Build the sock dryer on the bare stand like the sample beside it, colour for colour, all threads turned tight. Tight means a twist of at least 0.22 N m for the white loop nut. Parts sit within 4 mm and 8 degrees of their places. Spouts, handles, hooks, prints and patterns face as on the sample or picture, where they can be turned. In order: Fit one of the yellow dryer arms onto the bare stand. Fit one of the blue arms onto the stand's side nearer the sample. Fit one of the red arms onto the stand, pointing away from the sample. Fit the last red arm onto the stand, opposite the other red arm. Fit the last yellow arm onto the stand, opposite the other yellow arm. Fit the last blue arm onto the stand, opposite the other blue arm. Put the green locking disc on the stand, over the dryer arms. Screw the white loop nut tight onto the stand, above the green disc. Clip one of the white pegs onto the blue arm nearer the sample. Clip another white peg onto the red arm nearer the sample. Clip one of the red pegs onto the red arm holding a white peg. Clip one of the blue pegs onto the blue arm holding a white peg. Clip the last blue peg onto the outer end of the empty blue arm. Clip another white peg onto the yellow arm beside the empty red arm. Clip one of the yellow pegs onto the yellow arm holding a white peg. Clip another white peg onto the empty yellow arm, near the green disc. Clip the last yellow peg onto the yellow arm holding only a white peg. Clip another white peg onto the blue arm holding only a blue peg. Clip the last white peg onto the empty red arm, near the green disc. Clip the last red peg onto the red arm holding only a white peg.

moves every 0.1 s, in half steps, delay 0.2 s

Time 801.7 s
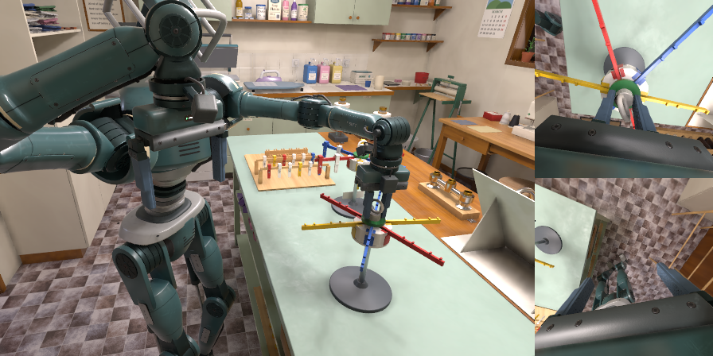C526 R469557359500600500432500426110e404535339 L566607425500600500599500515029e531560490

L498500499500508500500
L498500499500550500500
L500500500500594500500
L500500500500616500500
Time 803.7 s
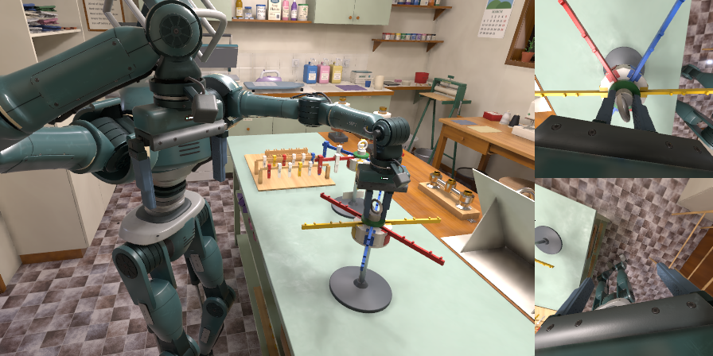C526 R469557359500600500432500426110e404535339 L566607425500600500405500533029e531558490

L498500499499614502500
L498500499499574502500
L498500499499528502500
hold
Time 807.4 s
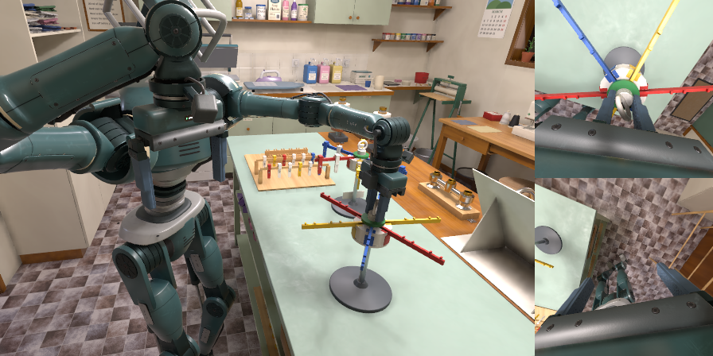C526 R469557359500600500432500426110e404535339 L566607425500600499536500407029e531559491

L500500500500602500500
L500500500500608500500
L500500500500608500500
L500500500500608500500
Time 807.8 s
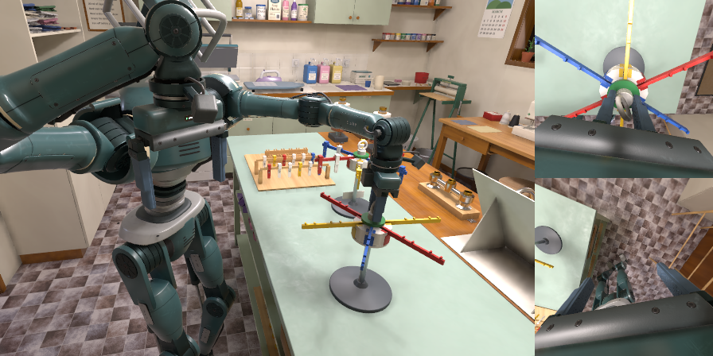C526 R469557359500600500432500426110e404535339 L566607425500600500479500402029e531558490

L500500500500608500500
L498500499500608500500
L498500499498596499500
L498500499498584499500
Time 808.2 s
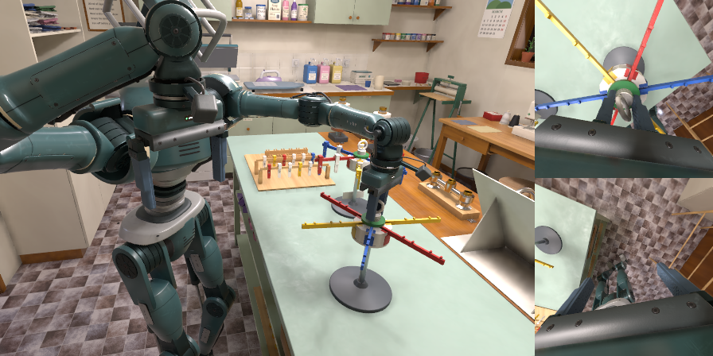C526 R469557359500600500432500426110e404535339 L566607425500600500416500445029e531558490

L498500499500572500500
L498500499500562500500
L499500498500540500500
hold
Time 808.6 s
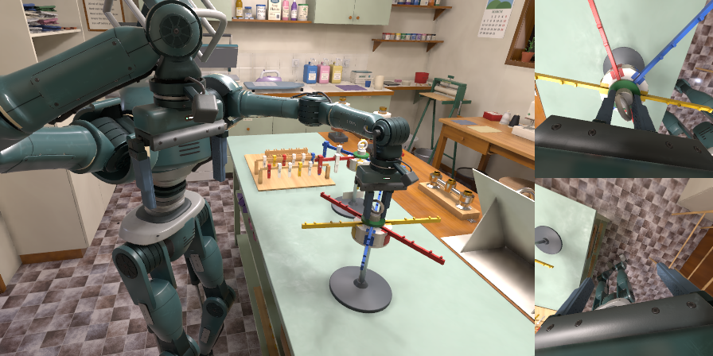C526 R469557359500600500432500426110e404535339 L566607425500600500400500504029e531558491

hold
hold
L498500499499502502525
hold
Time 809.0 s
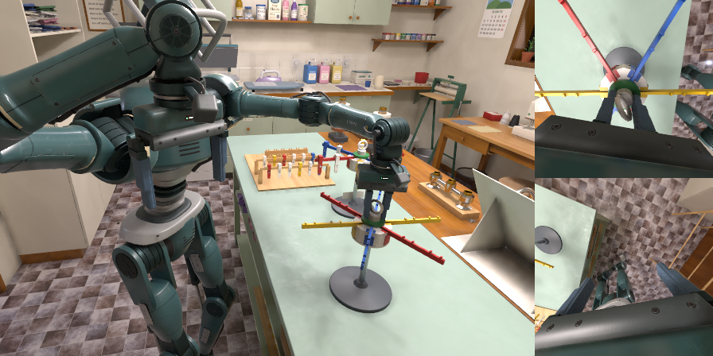C526 R469557359500600500432500426110e404535339 L566607425500600500401500511029e531558491

hold
hold
hold
hold
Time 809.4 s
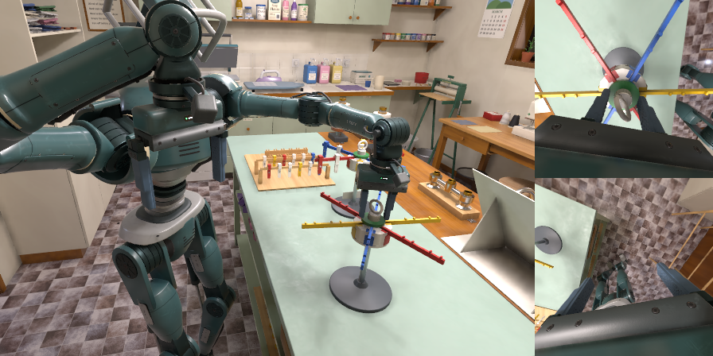C526 R468557359500600500432500426110e404535338 L566607425499600500401499512054e531558491

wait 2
L502478501
L502452501
L499426502
L500416508501498498478
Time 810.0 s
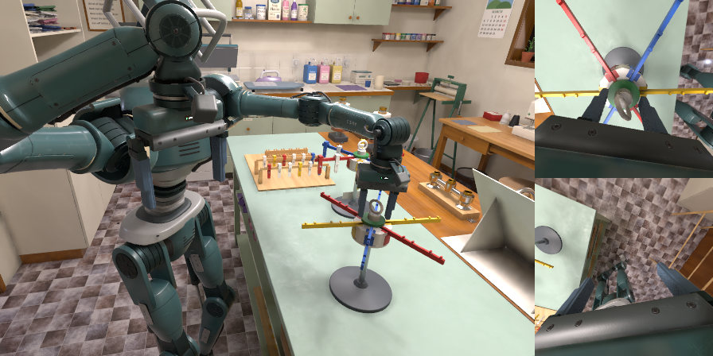C526 R469557359500600500432500426110e404535339 L566604425499600499401499512054e531556490

L497432526501494498500
L494462550500490500500
L489490586499482502500e526510595
L487504615501474502500
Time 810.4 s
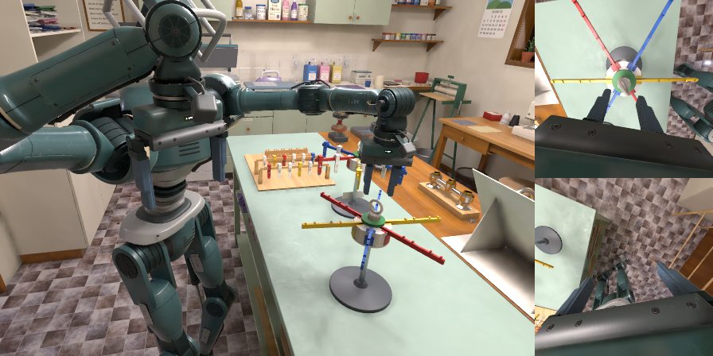C526 R468557359500600500432500426110e404535339 L565589430500600499400500508032e532549496

L484512631502470501500
L481514634500468500500
L480514638500464500500
L481514636501462502500
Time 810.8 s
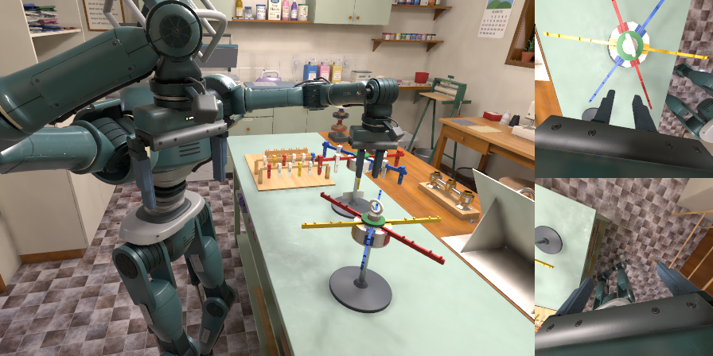C526 R469557359500600500432500426110e404536339 L563590452501600500400501491032e535553523

L481514634501460502500
L483514635499458502500
L483514637500456500500
L483514637502456501500
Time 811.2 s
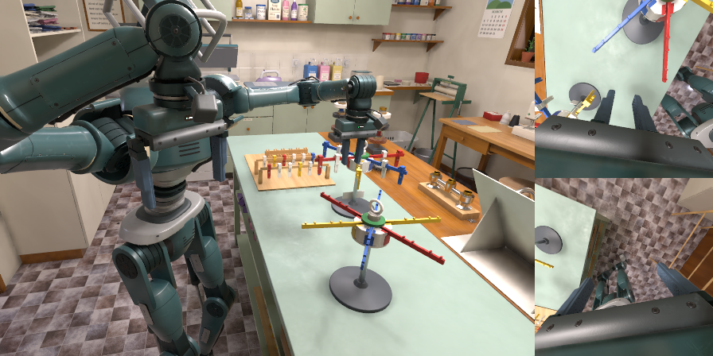C526 R469557359500600500432500426110e404536339 L559593481501600500407501463032e528557550

L481514634501456502500
L481512634501456502500
L483512635500456500500
L482514632500456500500
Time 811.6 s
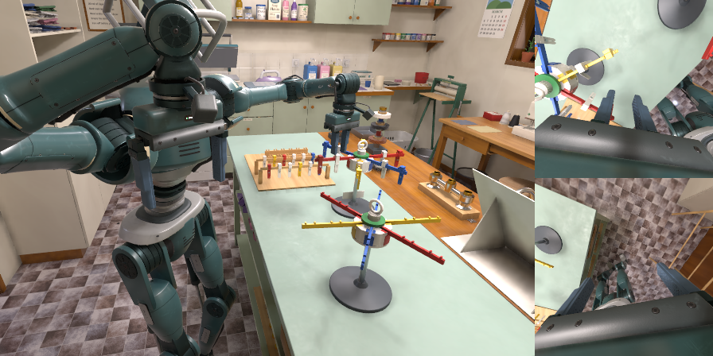C526 R469557359500600500432500426110e404536339 L555596513500600500426500432032e513559572

L481514634502454501500
L483512635502456501500
L483512635502458501500
L483512635500458500500
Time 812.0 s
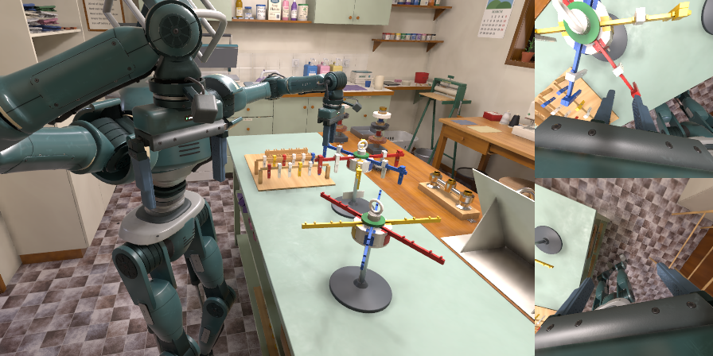C526 R469557359500600500432500426110e404536339 L551598538501600500449501414032e493559586

L483512635500458500500
L482514632500460500500e438500519
L483528622502464501500e448502514
L486546611502468501500e460502509
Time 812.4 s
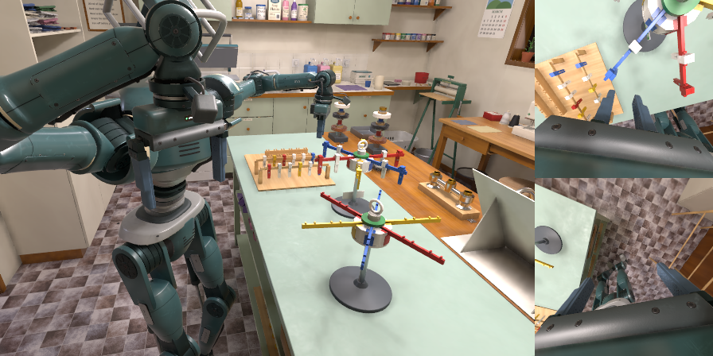C526 R468557359500600500432500426110e404536339 L548601566501600500477500403032e477558592

L487568600502472501500e467500507
L488584597500474500500
L488594597500476500500
L486596596502476501500
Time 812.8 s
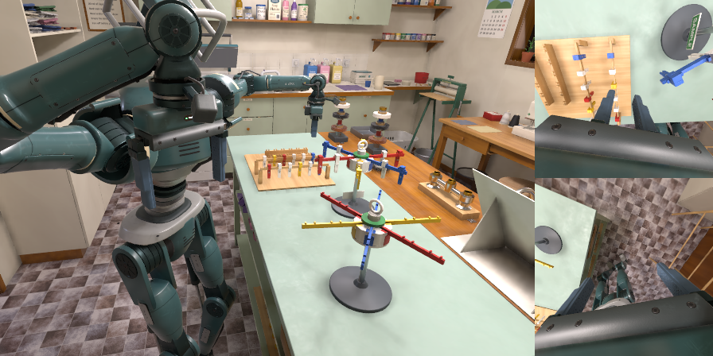C526 R468557359500600500432500426110e404535338 L545612589500600500500500400032e470559594

L488592592502478499500
L489584586501482498500
L492566569501488498500
L495544546501492498500
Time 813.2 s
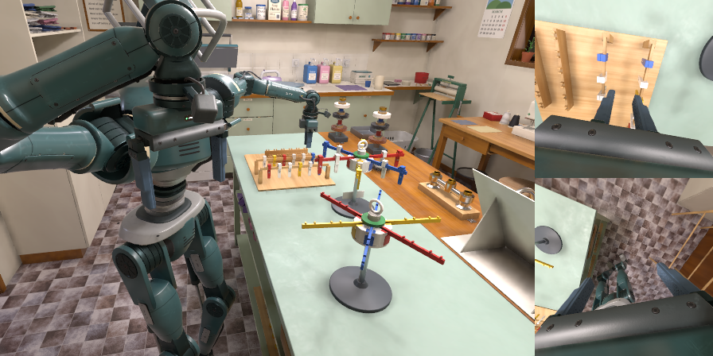C526 R469557359500600500432500426110e404535338 L542632610500600500517500401032e473559594

L498522522502496501500
L500506506502498501500
L502500499
hold
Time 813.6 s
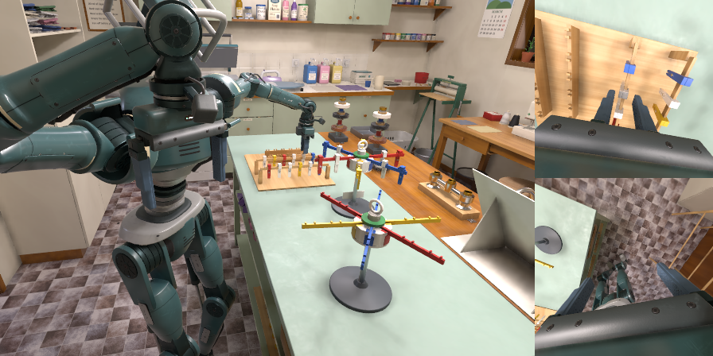C526 R469557359500600500432500426110e404535338 L541640618500600500522501402032e476559593

hold
hold
L501500498
L501502498
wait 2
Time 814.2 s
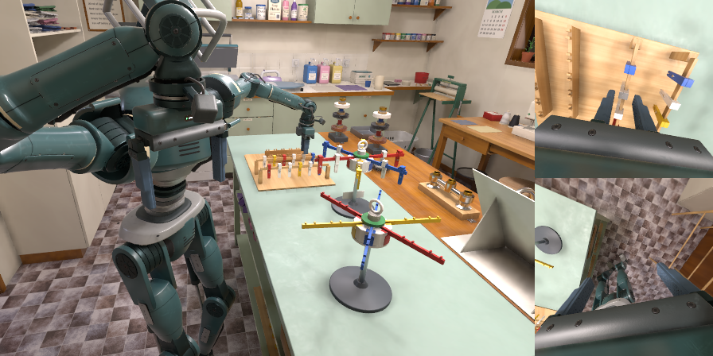C526 R469557359500600500432500426110e404535339 L541640618500600501522501402032e476559593

hold
L498516499498500499500e501506502
L498530499e509508498
L498532501e511506499
